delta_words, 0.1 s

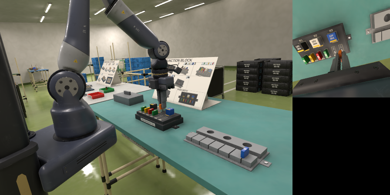R 50 222 699, 0 100 -1, 59 -1 -81, 7. Base. Camera 1173, -2 25 97, 100 9 0

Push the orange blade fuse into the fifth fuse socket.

R left 13 down 13 away 20 tipaway 0 close 7 B500500500
